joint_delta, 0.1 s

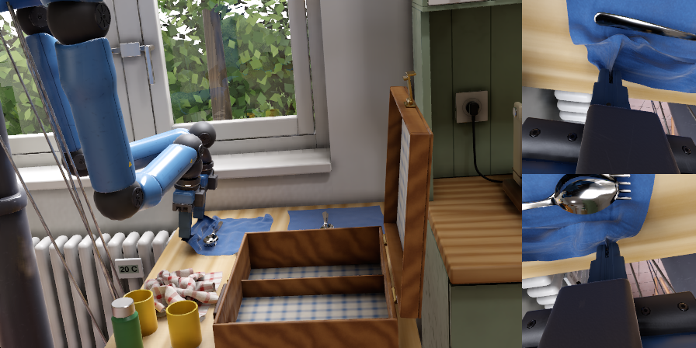R joints -42 -1 100 9 -102 77, 309 41 45, -14 9 -99, -54 -84 0, 2. L joints -12 -1 99 -3 -108 -24, 393 159 42, -14 8 -99, -58 -82 1, 2. Torso joints 770. Base. Camera -185 -1514 659, 41 87 -28, 89 -45 -10

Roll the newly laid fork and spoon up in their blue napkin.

R536511488526487472498 L486538453492480527502 B500500500
